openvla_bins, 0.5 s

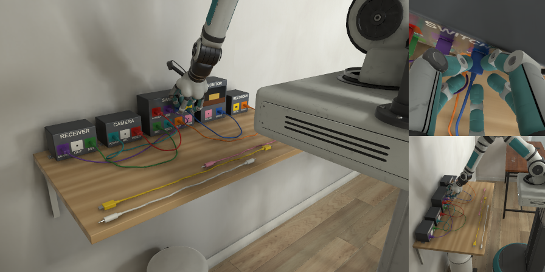R -72 -109 1093, -32 53 78, 95 15 28, 28, tips 0 -22 147, 20 -7 147, 13 18 146, -13 18 146, -22 -7 147. Base. Camera 1336, 1 -93 -38

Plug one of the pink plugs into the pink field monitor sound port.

135 122 117 128 128 128 42 128 129 128 127 128 128 127 127 128 129 127 128 129 128 128 128 128 128
